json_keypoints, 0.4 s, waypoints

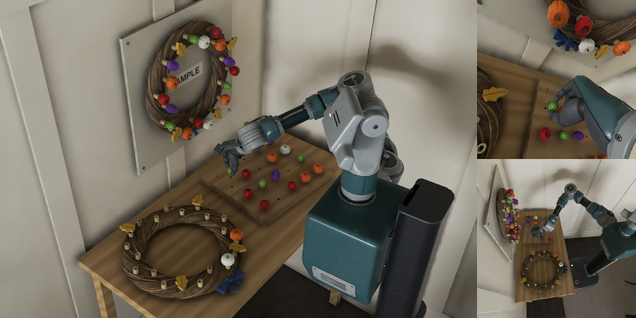R 566 -276 134, 3 0 -100, 88 -48 3, 9, tips 15 29 124, 16 63 125, 6 44 66, -10 42 58, -22 41 53. Base. Camera -247 903 1317, 43 -65 -62, -83 -56 0
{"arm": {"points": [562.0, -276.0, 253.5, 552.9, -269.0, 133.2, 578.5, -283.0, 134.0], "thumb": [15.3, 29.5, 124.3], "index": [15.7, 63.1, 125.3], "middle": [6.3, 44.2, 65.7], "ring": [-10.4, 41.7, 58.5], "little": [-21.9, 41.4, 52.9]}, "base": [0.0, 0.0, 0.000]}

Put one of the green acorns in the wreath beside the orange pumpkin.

{"arm": {"points": [487.9, -129.0, 272.3, 482.4, -124.4, 152.1, 497.9, -137.0, 152.6], "thumb": [15.4, 35.1, 122.9], "index": [16.4, 57.7, 123.9], "middle": [6.2, 44.8, 65.8], "ring": [-10.4, 41.1, 59.1], "little": [-21.4, 41.4, 52.7]}, "base": [0.0, -0.1, 0.000]}
